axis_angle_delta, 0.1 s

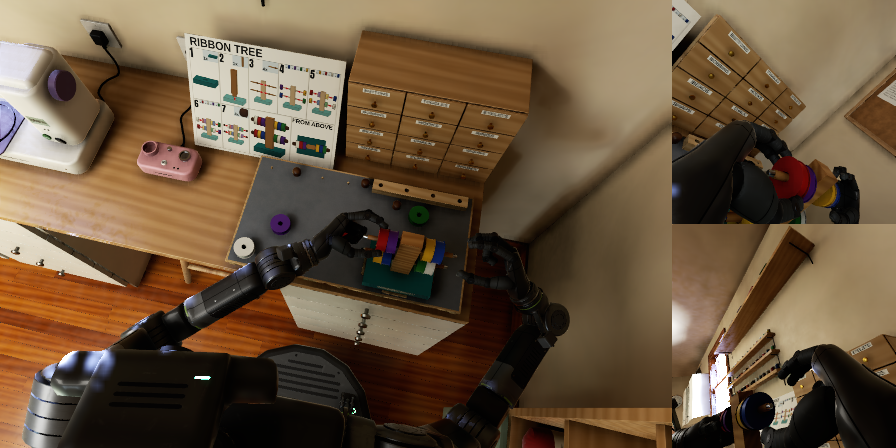R 400 -347 212, 7 100 0, 64 -4 77, 58, tips 15 10 124, 23 83 126, 6 83 125, -10 40 66, -21 39 60. L 409 -159 214, -4 -100 -4, -99 5 -14, 42, tips 14 -18 124, 23 -74 125, 5 -75 126, -11 -43 56, -22 -42 51. Base. Camera 77 -132 1059, 38 7 -92, 18 -98 0

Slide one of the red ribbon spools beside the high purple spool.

right position: 0.0 0.0 0.0; gripper: 5.9; thumb: 0.0 0.0 0.0; index: 0.0 0.0 0.0; middle: 0.0 0.0 0.0; ring: 0.0 0.0 0.0; little: 0.0 0.0 0.0
left position: 0.0 0.0 0.0; gripper: 2.7; thumb: 0.1 -2.3 -0.6; index: -0.1 1.2 -0.3; middle: 0.1 1.2 -0.4; ring: 0.0 0.0 0.0; little: 0.1 0.1 0.0
base: 0.0 0.0 0.0
